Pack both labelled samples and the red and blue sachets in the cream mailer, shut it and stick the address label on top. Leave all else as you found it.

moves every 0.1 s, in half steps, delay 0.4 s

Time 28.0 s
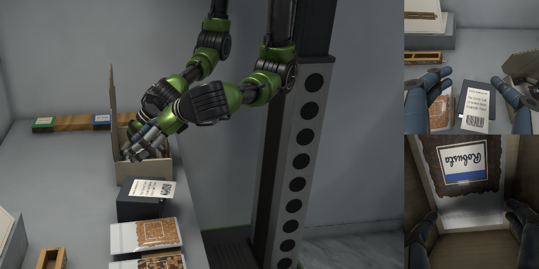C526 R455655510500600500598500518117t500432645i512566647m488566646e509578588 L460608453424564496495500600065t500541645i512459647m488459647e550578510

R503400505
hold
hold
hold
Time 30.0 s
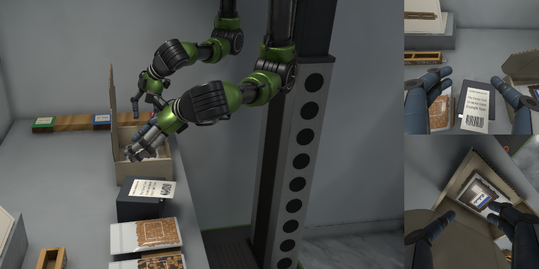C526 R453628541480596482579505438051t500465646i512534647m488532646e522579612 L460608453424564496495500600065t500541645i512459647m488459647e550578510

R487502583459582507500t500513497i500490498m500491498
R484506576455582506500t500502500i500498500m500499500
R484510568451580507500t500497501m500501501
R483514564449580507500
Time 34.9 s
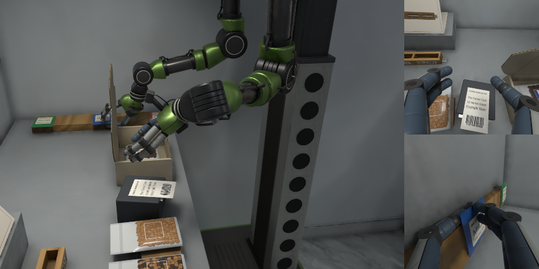C526 R410653583419557487443418491011t500485645i512511647m488516647e525579606 L460608453424564496495500600065t500541645i512459647m488459647e550578510

R502496500t500510496
R506480501i500491496
R514458503i500490496
R531438507501502496500
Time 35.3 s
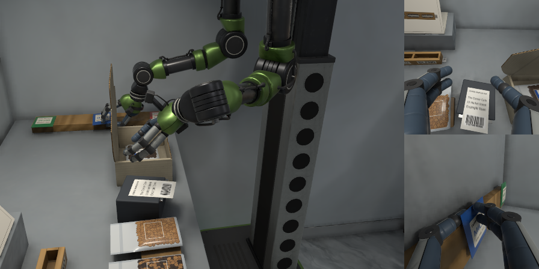C526 R410653583419557487444418491007t500488644i512511646m488514646e525579606 L460608453424564496495500600065t500541645i512459647m488459647e550578510

R549424510501504494500t500505498i500494498m500493497
R567418514502506492500t500503499i500497499m500495498
R573418513500506492500t500504499i500495499m500494498
R557438511t500506498i500494498
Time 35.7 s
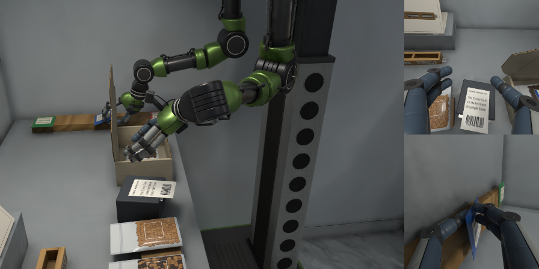C526 R410651583419557487444418490003t500490643i512509645m488512646e527579606 L460608453424564496495500600065t500541645i512459647m488459647e550578510

Rt500507497i500493497m500493497
hold
Rt500504499i500495498m500495499
R502498500
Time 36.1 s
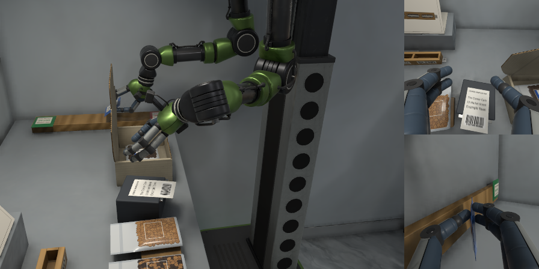C526 R420638585421561489440421492002t500490644i512508646m488511646e536578608 L460608453424564496495500600065t500541645i512459647m488459647e550578510

Rm500495498
R509496498t500505498m500494498
R540484487500504498500
R574468472501510496500
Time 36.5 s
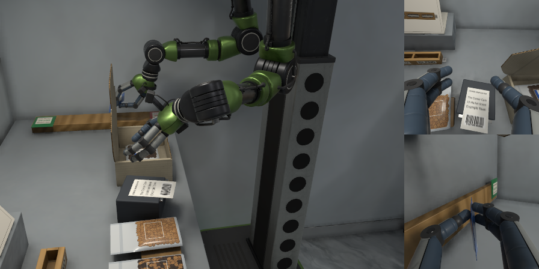C526 R423635586422562489439421492002t500490644i512508646m488511646e539577609 L460608453424564496495500600065t500541645i512459647m488459647e550578510

R602458458501514496500
R609454446501516496500
R597462428501520496500t500506498i500493497m500493497
R575470409499524496500t500508497i500492497
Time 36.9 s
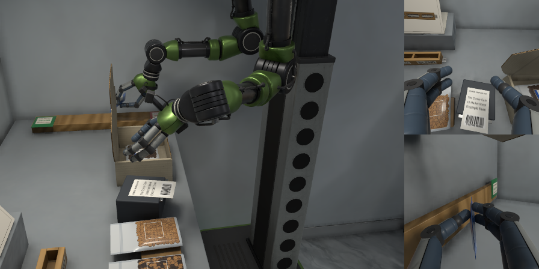C526 R425634585422562490439421493002t500490644i512508646m488511646e540577609 L460608453424564496495500600065t500541645i512459647m488459647e550578510

R551482389499530496500t500509496i500491496m500491496
R535490370499532496500
R525496358499534496500
R522498353499536496500t500508497
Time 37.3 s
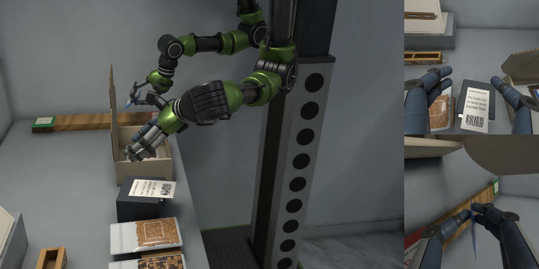C526 R441627576423564498436423498002t500490644i512508646m488511646e547573620 L460608453424564496495500600065t500541645i512459647m488459647e550578510

R521498351499536496500
R519498350497536495500
R518498352497536495500
R517500356497536495500
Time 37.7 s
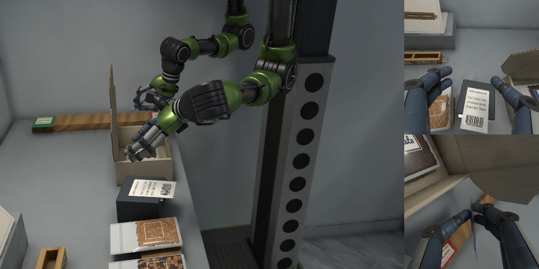C526 R446626558425565511435424509001t500491644i512508646m488510646e532577623 L460608454424564496495500600065t500541645i512459647m488459647e550578510

R511512373499532496500
R504526394499526496500
R495550427
R486568454
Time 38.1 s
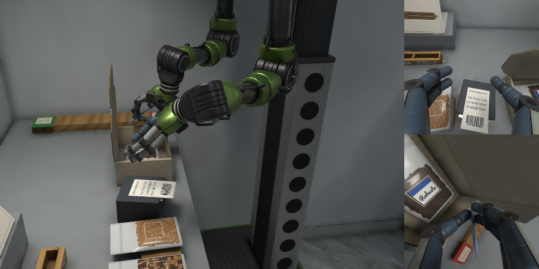C526 R449626538429566523437425520001t500491644i512508646m488510646e517580605 L460608453424564496495500600065t500541645i512459647m488459647e550578510

R487574478
R490572491
R495566497498500500500
R498560500
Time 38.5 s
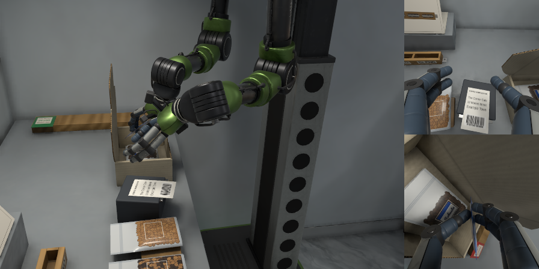C526 R450630520434568534439426530001t500491644i512508646m488510646e509578587 L460608453424564496495500600065t500541645i512459647m488459647e550578510

R500542500
R501524502t500507498i500492497m500492497
Rt500504499i500494498m500494498
Rt500505498i500495498
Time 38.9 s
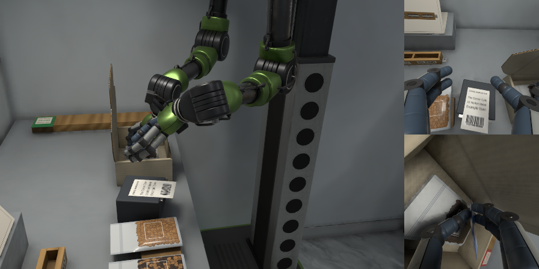C526 R447642517435568534440427531001t500491644i512508646m488510646e507577582 L460608453424564496495500600065t500541645i512459647m488459647e550578510

Rm500495498
hold
hold
hold
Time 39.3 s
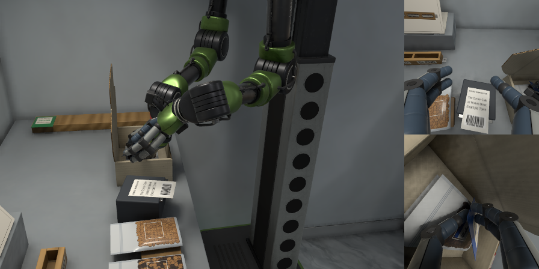C526 R447646517435568534440427531002t500490645i512507646m488510646e507577581 L460608453424564496495500600065t500541645i512459647m488459647e550578510

Rt500503499i500498499m500497499
Rt500500501i500499500m500499500
Rt500498500i500502500m500501500
Rt500497500i500503500m500503500
Rt500497499i500504500m500504500
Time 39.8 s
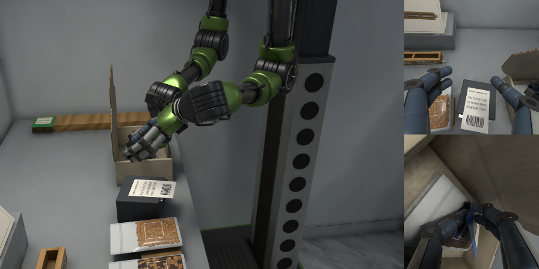C526 R447646517435568534439427531002t500489645i512507646m488510646e507577581 L460608453424564496495500600065t500541645i512459647m488459647e550578510

Rt500492500i500510500m500509500
Rt500489500i500513500m500511500
hold
Rt500494500i500508500
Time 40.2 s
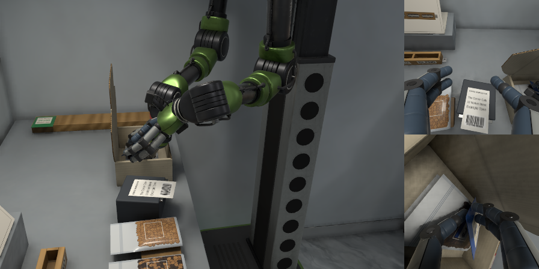C526 R447646517435568534439427531006t500487645i512509646m488512646e507577581 L460608453424564496495500600065t500541645i512459647m488459647e550578510

hold
R514498495499500498500
R537494484496500493500i500501500
R553476477494500490500
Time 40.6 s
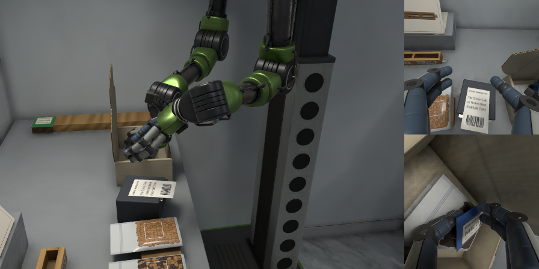C526 R447646517435568534439427531027t500477645i512520646m488522646e507577581 L460608453424564496495500600065t500541645i512459647m488459647e550578510

R556448478494500490500
R549420491496498493500
R540400505
R526406537499490498500
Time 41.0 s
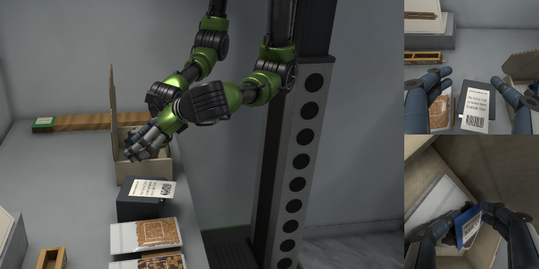C526 R449646516436569534439428532032t500475645i512524646m488524646e507577581 L460608453424564496495500600065t500541645i512459647m488459647e550578510

R513430577500478500500
R500462621501466502500
R491486652503458505500
R486498671503454507500
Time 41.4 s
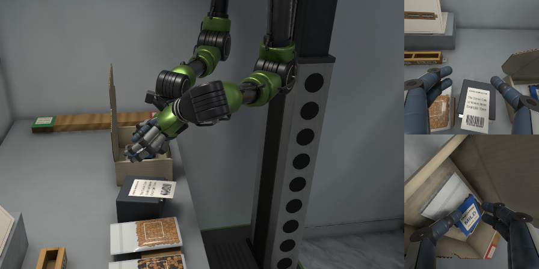C526 R457637514439573531435431533032t500475645i512524646m488524646e509577583 L460608453424564496495500600065t500541645i512459647m488459647e550578510

R485504677503450507500
R484506679501450506500
R484508679501448506500
R488508672501450506500
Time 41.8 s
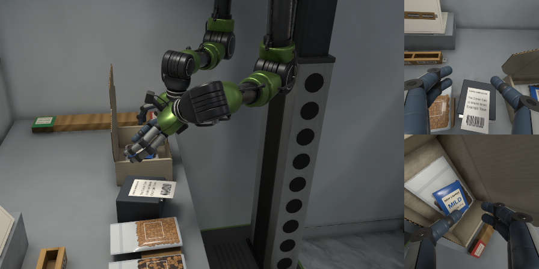C526 R458628527435573522431431524032t500475645i512524646m488524646e515580600 L460608453424564496495500600065t500541645i512459647m488459647e550578510

R491508660503454507500
R500508648503460507500
R517516636502468509500
R541526623500476510500
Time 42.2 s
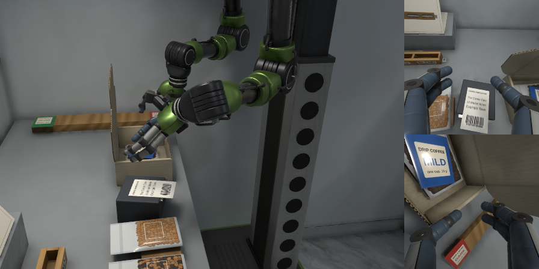C526 R454630554430571503429430505032t500475645i512524646m488524646e531577624 L460608454424564496495500600065t500541645i512459647m488459647e550578510

R573538601499490512500
R598548583499502512500
R618554567499510512500
R618554557499514512500
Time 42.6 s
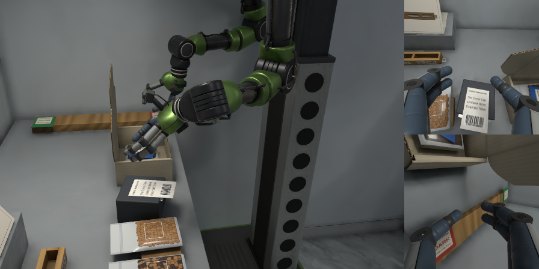C526 R453631575429569488431428490032t500475645i512524646m488524646e555569626 L460608454424564496495500600065t500541645i512459647m488459647e550578510

R589540540500512510500
R552522523
hold
hold
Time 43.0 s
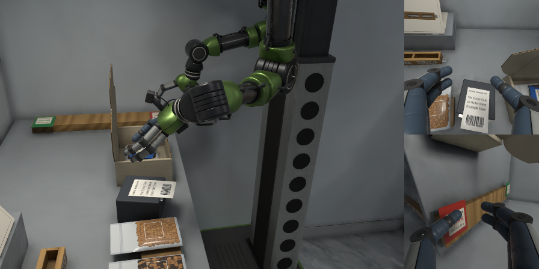C526 R466637591425565484437424487032t500475645i512524646m488524646e574559619 L460608453424564496495500600065t500541645i512459647m488459647e550578510

hold
hold
hold
hold
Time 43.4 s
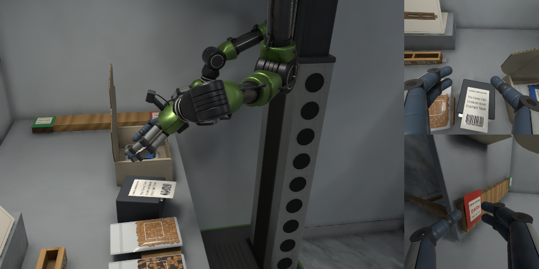C526 R477642596422561488440421490032t500475645i512524646m488524646e581552624 L460608454424564496495500600065t500541645i512459647m488459647e550578510

hold
R498500500
hold
hold
hold
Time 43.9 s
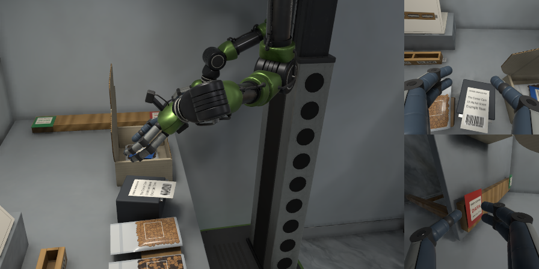C526 R477642596422561488439421490032t500475645i512524646m488524646e581551625 L460608453424564496495500600065t500541645i512459647m488459647e550578510

R500506500
R495526497499498504500
R487550493499498506500
R480562491498496508500
R473560492498496508500
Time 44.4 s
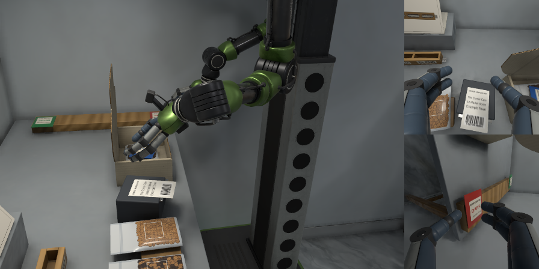C526 R477642596422561488439421491032t500475645i512524646m488524646e581552625 L460608453424564496495500600065t500541645i512459647m488459647e550578510

R463542491
R455524491
R449510490
R447502492
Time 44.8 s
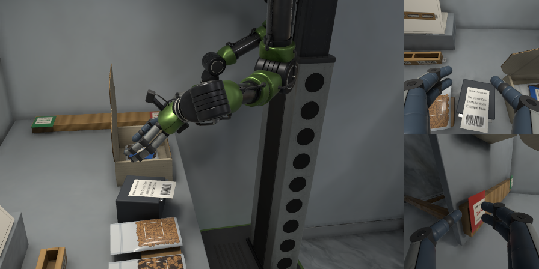C526 R475648596421559487441420490032t500475645i512524646m488524646e578554625 L460608453424564496495500600065t500541645i512459647m488459647e550578510

R462500495
hold
R490500500
hold
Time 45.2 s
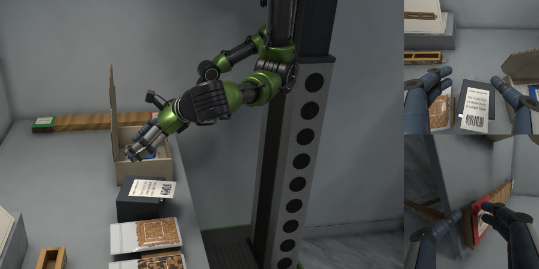C526 R469653594419557486444418490032t500475645i512524646m488524646e574559619 L460608453424564496495500600065t500541645i512459647m488459647e550578510

hold
hold
Rt500504500i500497500m500497500
Rm500496500
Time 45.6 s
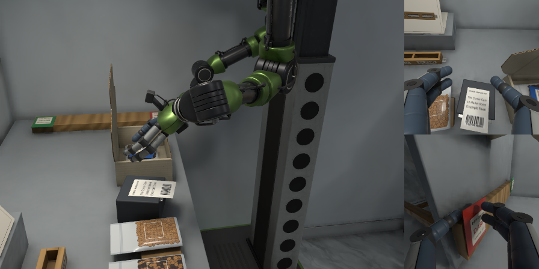C526 R464653594419557486444418490032t500475645i512524646m488524646e571562616 L460608453424564496495500600065t500541645i512459647m488459647e550578510

Rt500504500
Rt500504500i500497500m500496500
Rt500504500i500497500m500496500
Rt500504500i500497500
Rt500504500i500497500m500496500
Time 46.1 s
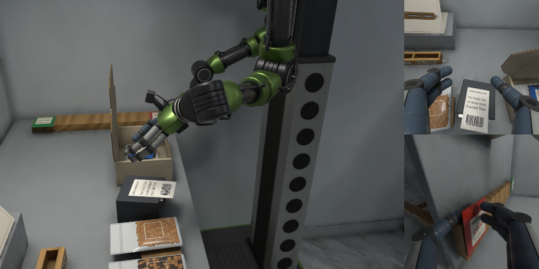C526 R464653594419557486443418490027t500478645i512522646m488521646e571562616 L460608453424564496495500600065t500541645i512459647m488459647e550578510

Rt500504500i500497500m500496500
Rt500504501i500497501
Rt500504500i500497500m500499500
Rt500502500i500496500m500501500
Rt500500499i500495500
Rt500499500
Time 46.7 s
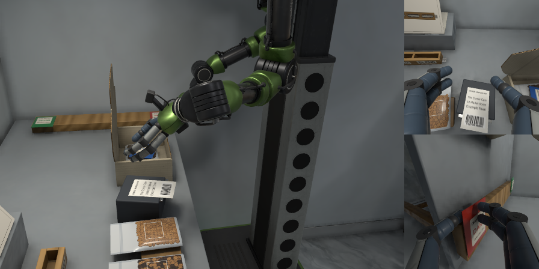C526 R464653594419557486444418490016t500484645i512518646m488516646e571562616 L460608453424564496495500600065t500541645i512459647m488459647e550578510

Ri500496500
Rt500503499i500499499m500499499
Rt500508497i500497498m500495498
R502496500
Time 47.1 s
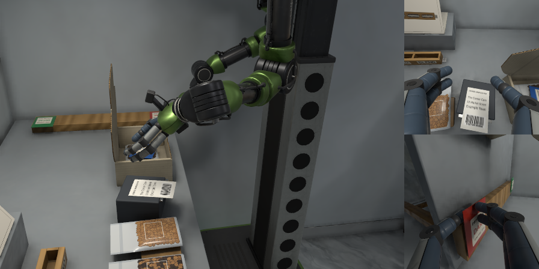C526 R464653594419557486444418490012t500486646i512514646m488517647e571562616 L460608453424564496495500600065t500541645i512459647m488459647e550578510

R502482500t500508497i500495498m500494499
R504464501i500493498
R500444498500502498500m500493498
R497428497501504496500t500505498i500493498
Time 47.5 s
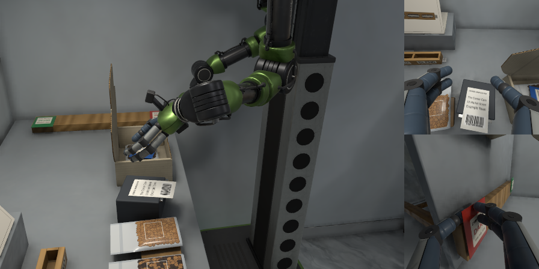C526 R464653594419557486444418490010t500487645i512512646m488516646e571562616 L460608453424564496495500600065t500541645i512459647m488459647e550578510

R491418496502506492500t500505498m500494498
R488414497502506492500t500506498i500494498
R488434497
R492460498501502496500i500493497m500495498
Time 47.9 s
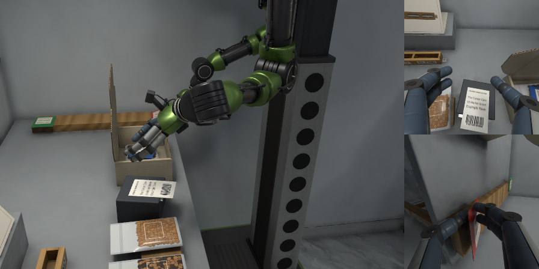C526 R464649594419558486443418490004t500491644i512510646m488513646e572561617 L460608453424564496495500600065t500541645i512459647m488459647e550578510

Rt500506498m500494498
Ri500492497
R500498500m500493498
Rt500507497
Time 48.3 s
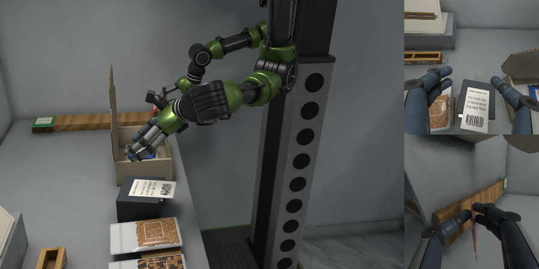C526 R463637593421561488440421491003t500491644i512510646m488512646e574559620 L460608454424564496495500600065t500541645i512459647m488459647e550578510

R495496495500502500500i500492497m500493497
R467484474500506498500t500508497m500493497
R435468446501510496500i500491497
R412456422499514496500i500491496m500493497
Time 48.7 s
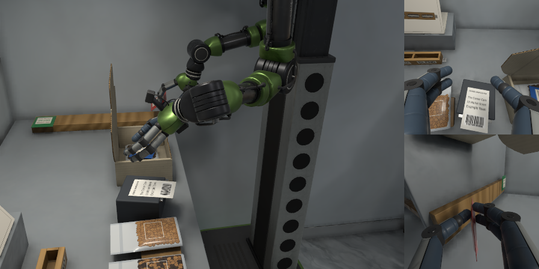C526 R462635593422561489439421491002t500491644i512509646m488512646e573559620 L460608453424564496495500600065t500541645i512459647m488459647e550578510

R408454404499518494500
R427462390499524494500
R452472374499528494500
R482482360499534496500
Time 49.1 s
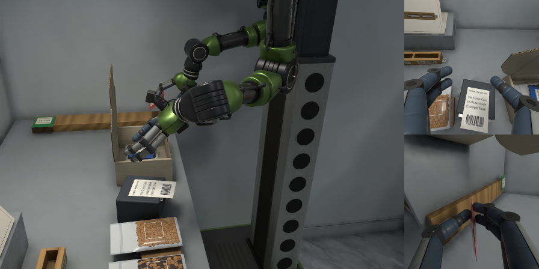C526 R459633590422562491438422492002t500492644i512509646m488511646e569562624 L460608453424564496495500600065t500541645i512459647m488459647e550578510

R502490351499536496500
R514494345499538496500
R520496344499538496500
R521496343499538496500
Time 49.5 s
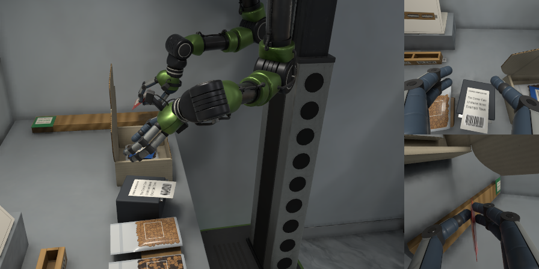C526 R446627575423564499436423500001t500492644i512509646m488511646e547572626 L460608454424564496495500600065t500541645i512459647m488459647e550578510

R520498344499538496500
R519500348499538496500
R517508358499536496500
R507528384499528496500
